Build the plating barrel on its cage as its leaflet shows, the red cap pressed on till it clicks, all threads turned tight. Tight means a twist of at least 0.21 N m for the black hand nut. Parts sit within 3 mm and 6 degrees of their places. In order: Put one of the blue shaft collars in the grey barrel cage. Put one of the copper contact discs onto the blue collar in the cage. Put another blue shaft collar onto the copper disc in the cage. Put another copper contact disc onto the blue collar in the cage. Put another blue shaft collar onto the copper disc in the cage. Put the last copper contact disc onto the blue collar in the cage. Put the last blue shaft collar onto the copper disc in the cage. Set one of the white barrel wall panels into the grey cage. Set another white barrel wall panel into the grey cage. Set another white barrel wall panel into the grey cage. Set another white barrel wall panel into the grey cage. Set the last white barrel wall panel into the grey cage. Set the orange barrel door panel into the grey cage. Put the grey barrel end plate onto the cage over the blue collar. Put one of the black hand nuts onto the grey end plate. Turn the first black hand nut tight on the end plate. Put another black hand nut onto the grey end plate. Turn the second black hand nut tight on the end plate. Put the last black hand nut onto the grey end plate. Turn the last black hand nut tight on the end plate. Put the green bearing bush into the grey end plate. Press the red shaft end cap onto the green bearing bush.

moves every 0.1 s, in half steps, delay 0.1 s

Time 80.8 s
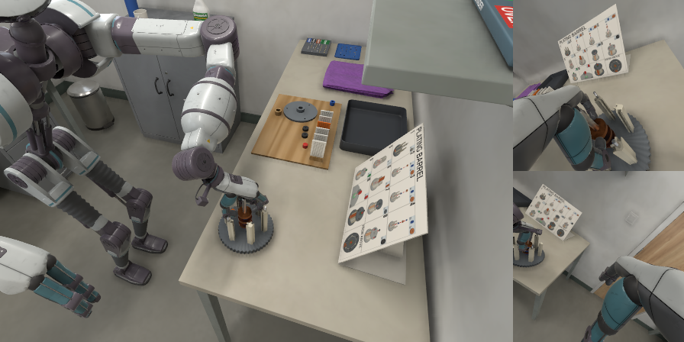C548 R413628297501600500597499475119t521486652i530630654m506630655e302647284 L490689380502600495405501470025t525474634i526412635m509444579e469602485

L510416516i499500500m500501506e501450530
L521406535t500498500i499502500m500501514e500438548
L538436569499500499500i499501500e500458579
L555476601497498500500t500495499i500505499m500500506e498484606
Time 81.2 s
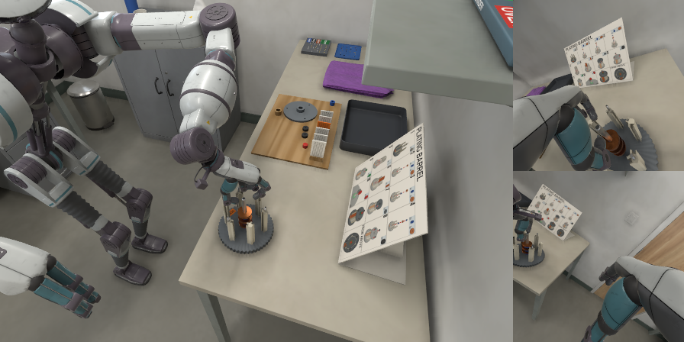C548 R413628297501600500597499475119t521486652i530630654m506630655e302647284 L493672386503600495404501470023t525473634i525413635m509446588e469591495

L563508618499498501500t499499500i500501500m500500502e494500616
L566510618499498499500t499498499i500502499e488500613
L563512618t500494498i501506498m500500498e483502610
L560514618499498499500t500501500i500500501m500500501e478506606
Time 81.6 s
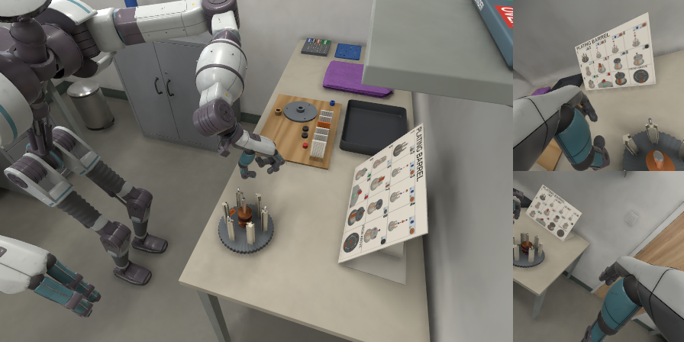C548 R413628297501600500597499475119t521486652i530630654m506630655e302647284 L506673411504600493405502469019t524470633i525415635m509446592e467592520

L562508616497498497500t500500501i500498501e473502603
L562514616t500502501e470508597
L565512616499498496500e467510592
L562516616e464512589
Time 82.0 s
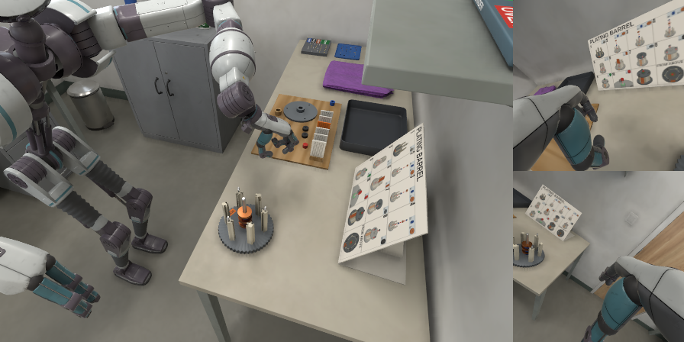C548 R413628297501600500597499475119t521486652i530630654m506630655e301647284 L520675435505600492405502468018t524469633i526415635m509446593e460593542

L562512616497498497500e463512582
L562510616497498497500e460510579
L563510618499498496500e462508569
L562510616499498496500e462508563
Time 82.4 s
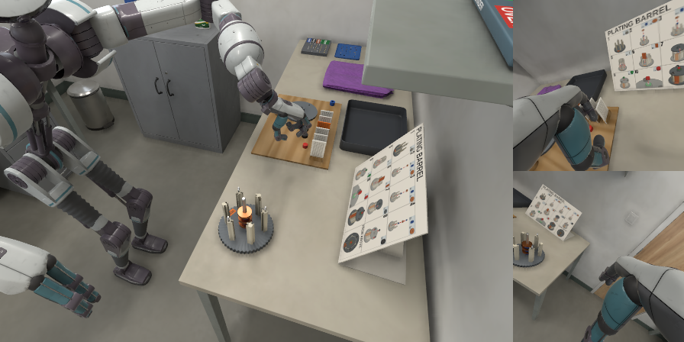C548 R413628297501600500597499475119t521486652i530630654m506630655e302647284 L533678461507599491406504467018t524469633i526414635m509446593e452595558

L562514616e462514561
L562514616499498499500e464512552
L562512616497498497500e467508544
L562508616499498496500e470506538
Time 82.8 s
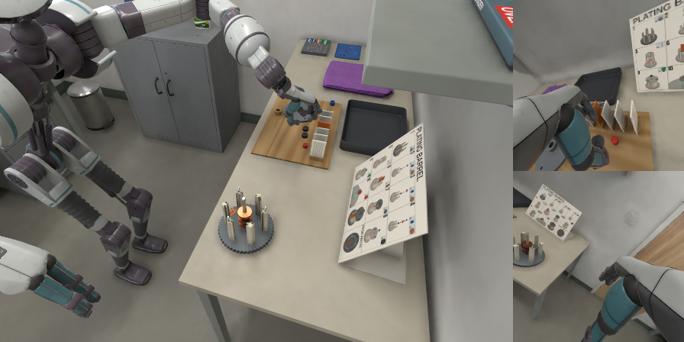C548 R413628297501600500597499475119t521486652i530630654m506630655e302647284 L547681486508599490406504466018t524469633i526414635m509446593e444597570

L562512616499498496500e474514534
L562516616499496496500e477514528
L563512618e482510521
L563510615499498496500e490510513
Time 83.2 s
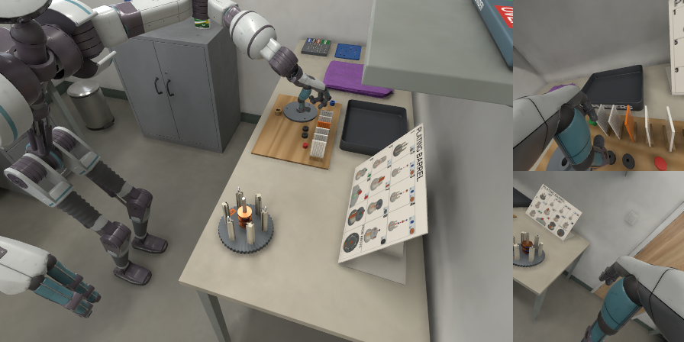C548 R413628297501600500597499475119t521486652i530630654m506630655e302647284 L560683511511599489407506464018t524469633i526414635m509446593e440599575

L562516616e491514508
L562512616499498496500e497514503
L562510613e507512493
L558524609499498496500e514522486
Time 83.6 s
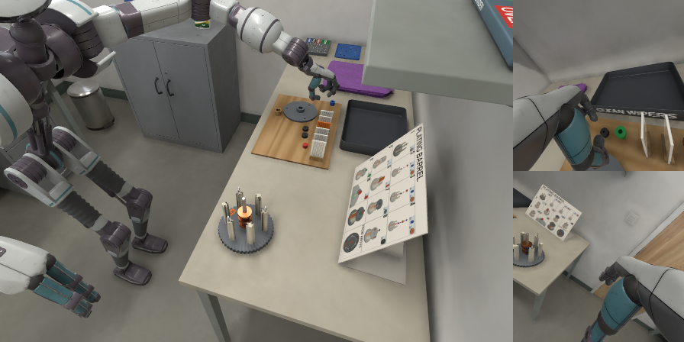C548 R413628297501600500597499475119t521486652i530630654m506630655e302647284 L574685537512599488407507463018t524469633i526414635m509446593e440602575

L551538591499498496500e518528479
L538556567
L522558537500498497500
L508552514
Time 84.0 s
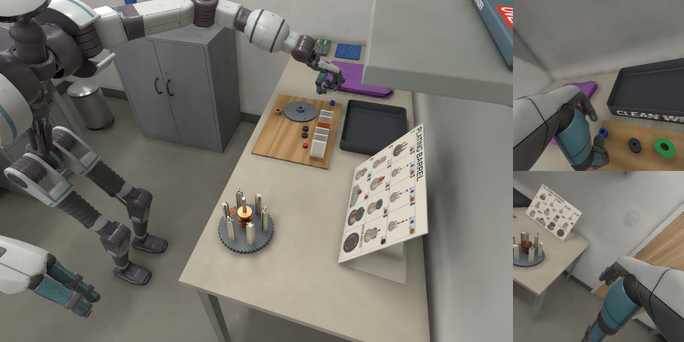C548 R413628297501600500597499475119t521486652i530630654m506630655e302647284 L583694555513598487408507463018t524469633i526414635m509446593e444609571

L501530501
hold
L500500497
hold
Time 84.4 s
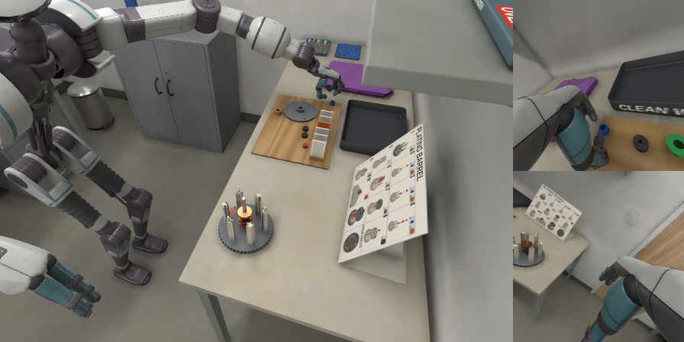C548 R413628297501600500597499475119t521486652i530630654m506630655e302647284 L584700556514598487408508462018t524469633i526414635m509446593e444611570

hold
hold
hold
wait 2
L516520499
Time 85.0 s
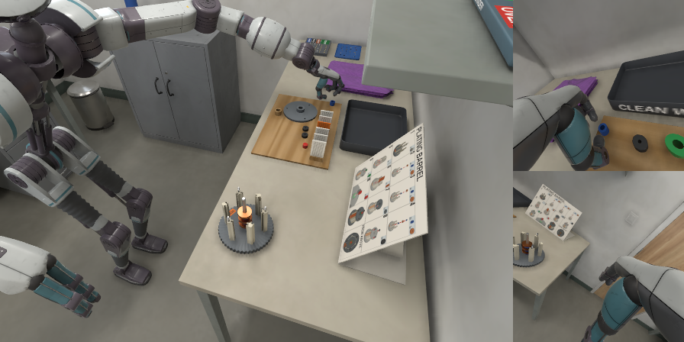C548 R413628297501600500597499475119t521486652i530630654m506630655e302647284 L584700555514598487408509462018t524469633i526414635m509446593e444611570

L530538499
L528548497
L520542500t500498500i500502500
L507528501t500495500i500505500
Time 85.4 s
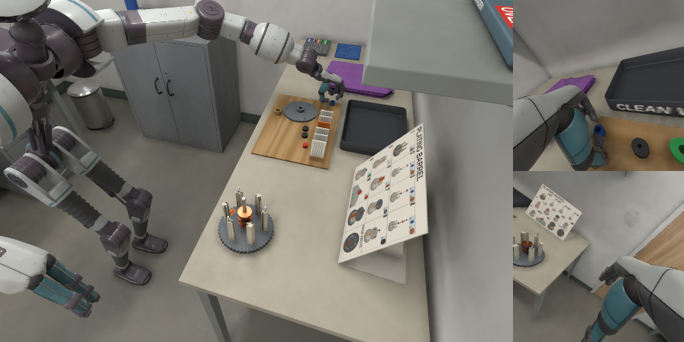C548 R413628297501600500597499475119t521486652i530630654m506630655e302647284 L589708555514598487408508462018t524469633i526414635m509446593e449618562

L503510500
Li501505500
Li501505500
Lt500499500i501505500
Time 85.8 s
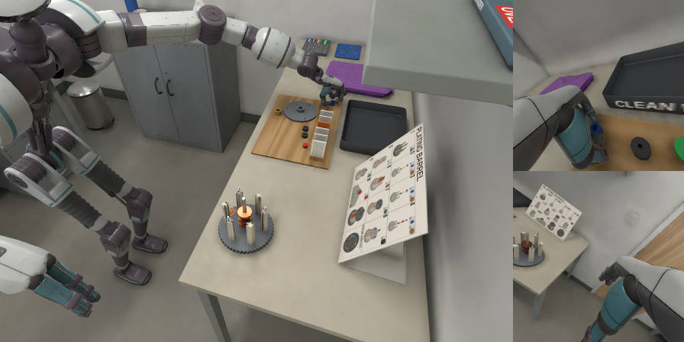C548 R413628297501600500597499475119t521486652i530630654m506630655e302647284 L589710555514598487408508462011t524464633i526420635m509446593e450619561

L500500500t500498500i500505500
L500492500t500502500i499500500e501488501
L500486500t501494497i501506497m500500498
L500486500t501486494i502513493m500501496
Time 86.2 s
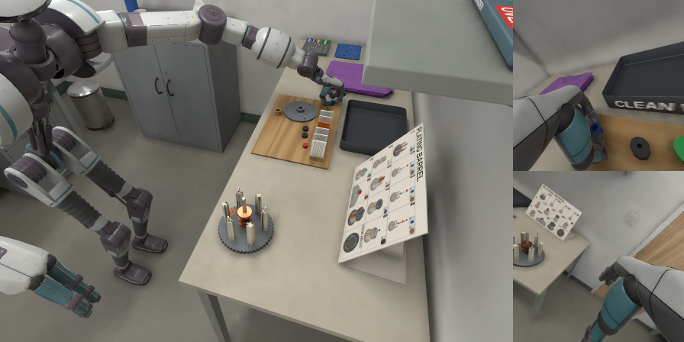C548 R413628297501600500597499475119t521486652i530630654m506630655e302647284 L589709555514598487408509462009t524465633i526424636m509446593e450617561

Lt502480491i504518490
Lt502482492m500500496
Lt502480491i503518490m500500496
L500496500i501519490m500500496
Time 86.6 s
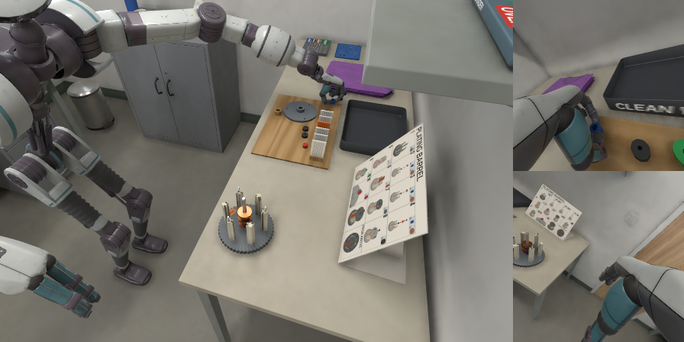C548 R413628297501600500597499475119t521486652i530630654m506630655e302647284 L589708555514598487408509462006t524462632i530425635m509446588e450617561

L500474500t503481491m500500496
L499448499t504480491m500500496
L496414493
L487396479m500500496e484440532
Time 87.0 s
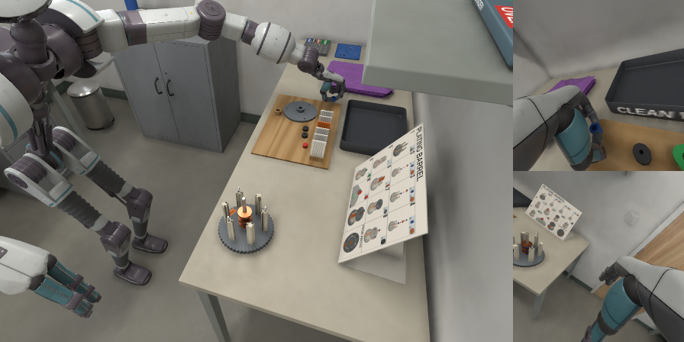C548 R413628297501600500597499475119t521486652i530630654m506630655e302647284 L589700555514598487408509462006t523462633i527425635m509446583e448612565

L469410446
L451442411
L440472394500502503500m500498499e477470528
L438482387e484476518
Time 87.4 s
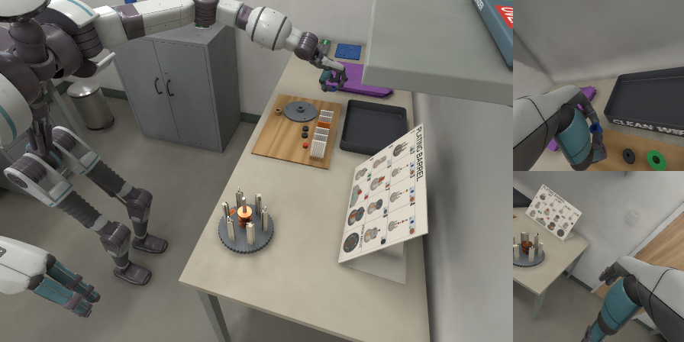C548 R413628297501600500597499475119t521486652i530630654m506630655e302647284 L581683541515598488408509462006t524462633i527425635m509446580e442601573

L435488384e490480510
L435490384500502503500e499488501
L435488384500504503500e504490496
L434492385e506488492
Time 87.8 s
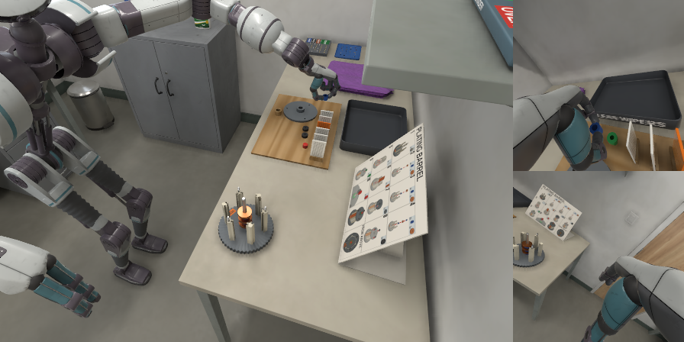C548 R413628297501600500597499475119t521486652i530630654m506630655e302647284 L568680517515598488408509463007t524462633i527425635m509444579e441598574

L435488384e513490484
L437488382499502504500e517488477
L434496385e521496473
L437482382499502501500e524488468
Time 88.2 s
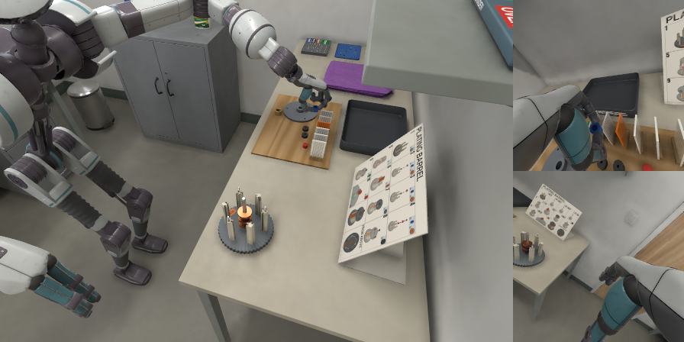C548 R413628297501600500597499475119t521486652i530630654m506630655e302646284 L554678493514598487407508464007t524462633i527425635m509444579e444596570

L431496385500502503500e528492461
L437486382e533486451
L437488382500502503500e536490445
L434492385e536490442
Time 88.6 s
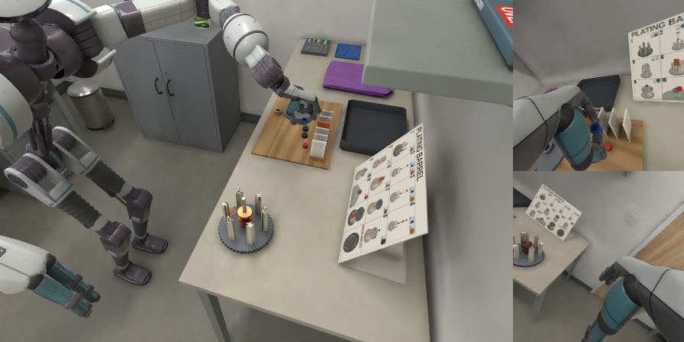C548 R413628297501600500597499475119t521486652i530630654m506630655e302646284 L540675468513598487407508465007t524462633i527425635m509444579e451594560

L435490387500502503500e537492435
L437486385501504501500e537490429
L435488387e537490421
L437486385e536490417
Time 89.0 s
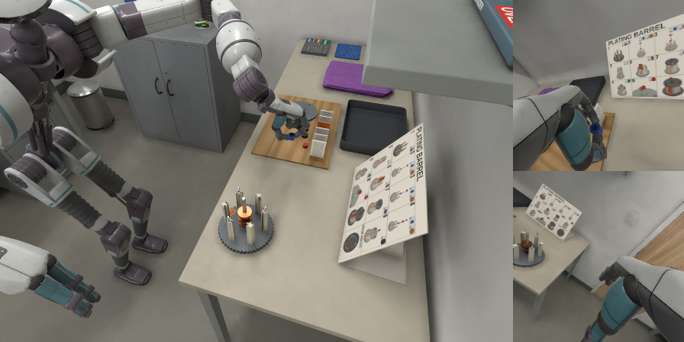C548 R413628297501600500597499475119t521486652i530630654m506630655e302646284 L526673443512598487406507467007t524462633i527425635m509444579e459592545

L437488385500502503500e534490407
L435492387e532492404
L437484385e527492405
L435488387501502501500e524498397
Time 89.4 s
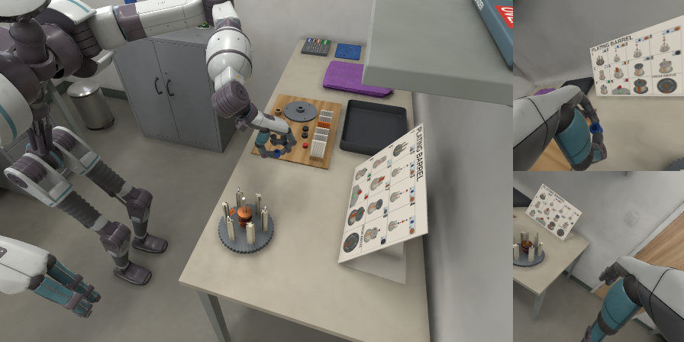C548 R413628297501600500597499475119t521486652i530630654m506630655e302646284 L512670418511598487406507468007t524462633i527425635m509444579e466591525

L435486387e519492394
L437488388500502500500e515496393
L438488389e509494395
L442494399500502503500e505502402
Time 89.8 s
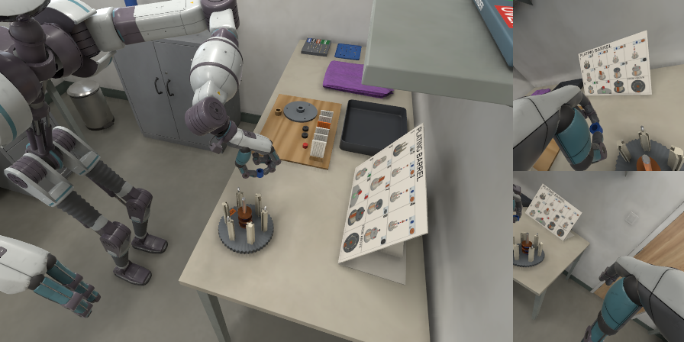C548 R413628297501600500597499475119t521486652i530630654m506630655e302647284 L499667394511599487405507469007t524462633i527425635m509444579e469590502

L459498425e500504424
L473518456e500514452
L490512482
L497504497
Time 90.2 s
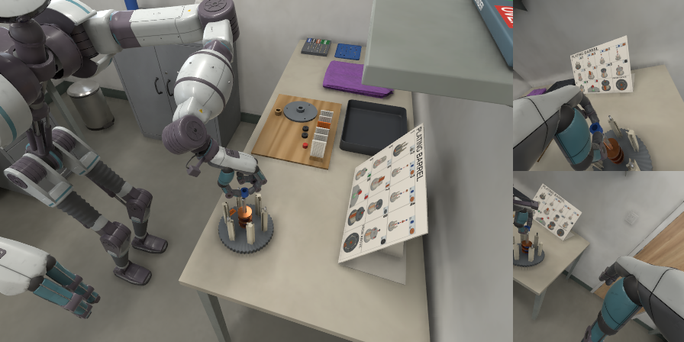C548 R413628297501600500597499475119t521486652i530630654m506630655e302647284 L490668380510599487405506469007t524462633i527425635m509444579e469591490

hold
L500500500
hold
hold
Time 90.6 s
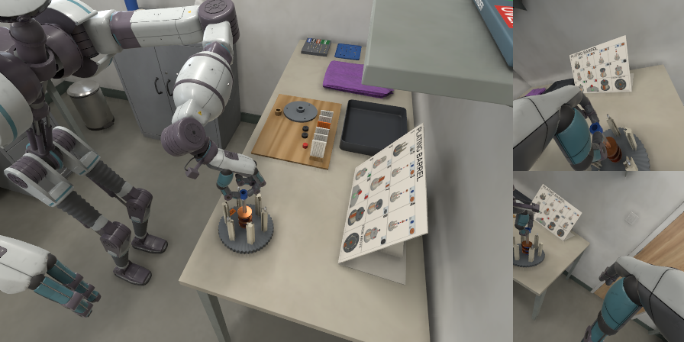C548 R413628297501600500597499475119t521486652i530630654m506630655e302647284 L490668380510599487405506469007t524462633i527425635m509444579e469591490

hold
hold
L499510501
L499522501
L500534500
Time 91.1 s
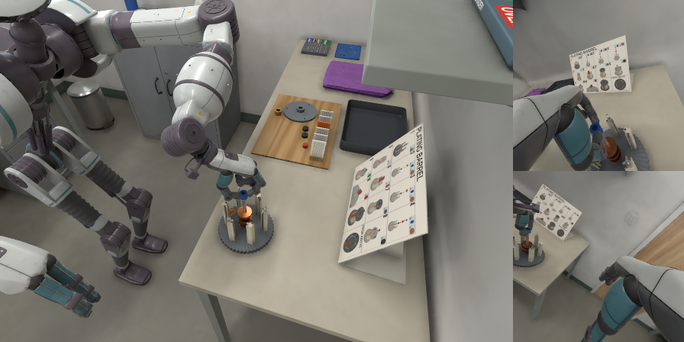C548 R413628297501600500597499475119t521486652i530630654m506630655e302647284 L490670380510599487405506469007t524462633i527425635m509444579e469593490

L500540500e501518496
L500550500e501522496
L500556500e501530496
L499556501e500532492
